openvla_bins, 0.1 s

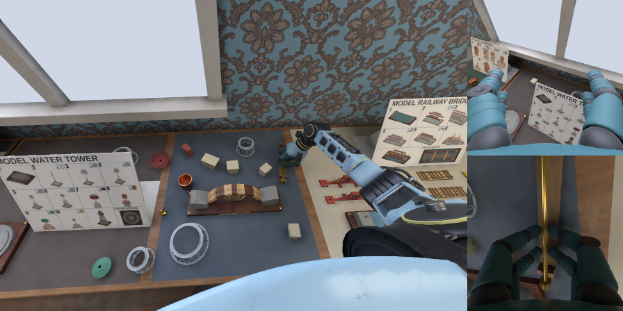R 228 28 836, -30 52 80, 94 31 15, 8, tips 19 -13 131, 19 12 131, -19 12 131, -19 -12 131. L -605 -13 270, -44 -44 78, 88 -38 27, 112, tips 19 66 131, 19 -66 131, -19 -66 131, -19 66 131. Base. Head -18 54. Camera 721, 0 -59 -81

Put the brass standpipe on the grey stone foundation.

128 128 128 128 128 128 0 128 128 128 128 126 127 128 126 127 128 129 127 128 128 128 128 128 128 255 128 128 128 128 128 128 128 128 128 128 128 128 128 128 128 128 128
